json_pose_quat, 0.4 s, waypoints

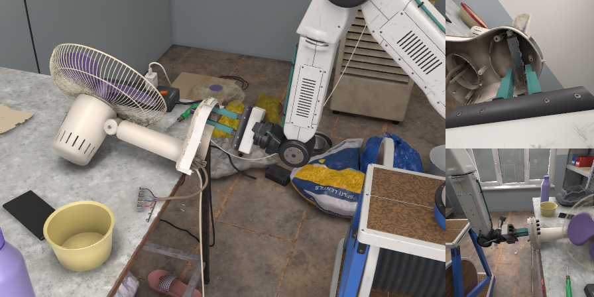R 120 -649 135, -3 -98 17, -46 17 87, 22. Camera 1126 -313 796, -78 -24 -58, -30 95 1
{"arm": {"position": [0.120, -0.649, 0.135], "rotation": [0.746, 0.622, -0.166, 0.171], "gripper": 0.022}}

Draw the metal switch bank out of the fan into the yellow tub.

{"arm": {"position": [0.120, -0.656, 0.137], "rotation": [0.745, 0.623, -0.163, 0.174]}}
